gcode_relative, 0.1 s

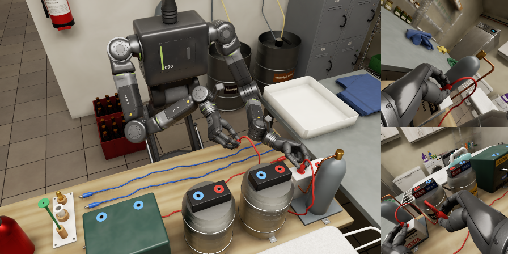R 474 90 238, 58 62 -53, 73 -68 1, 12, tips 14 31 124, 24 58 125, 6 58 125, -10 43 56, -22 42 51. L 605 294 165, 97 -20 -16, -20 -98 -3, 9, tips 15 -35 123, 24 -59 126, 7 -59 125, -10 -43 56, -22 -42 51. Base. Camera 1150 -303 1002, -71 23 -67, 34 94 -3

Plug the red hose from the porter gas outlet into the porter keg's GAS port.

T1 G91 G1 X0.0 Y0.0 Z0.0 A0.0 B0.0 C0.0 S0.5
T2 G91 G1 X0.1 Y0.9 Z-4.0 A0.0 B0.0 C0.0 S0.0
T2 M100 (thumb) -2.8 15.0 10.6
T2 M100 (index) 1.7 -8.8 5.0
T2 M100 (middle) 1.0 -8.3 5.0
